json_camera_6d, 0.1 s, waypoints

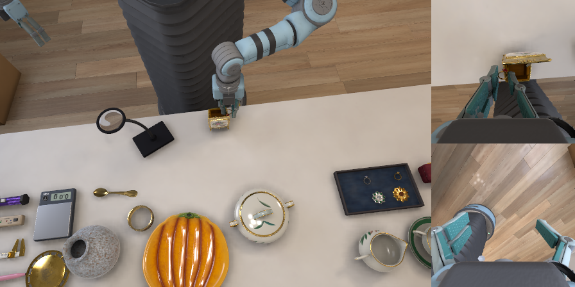R -651 -392 1024, 5 41 91, -78 -56 29, 120. L 40 -107 882, 5 40 92, -100 4 4, 19. Camera 844, -5 -41 -91
{"right": {"position": [-0.651, -0.392, 1.024], "rotation": [-0.627, 0.723, -0.290, -0.778, -0.558, 0.289], "gripper": 0.120}, "left": {"position": [0.040, -0.107, 0.882], "rotation": [0.024, 0.916, -0.401, -0.998, 0.043, 0.038], "gripper": 0.019}}

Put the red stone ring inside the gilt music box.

{"right": {"position": [-0.651, -0.391, 1.024], "rotation": [-0.627, 0.723, -0.290, -0.778, -0.558, 0.290], "gripper": 0.120}, "left": {"position": [0.008, -0.101, 0.883], "rotation": [0.084, 0.907, -0.412, -0.995, 0.096, 0.007], "gripper": 0.015}}
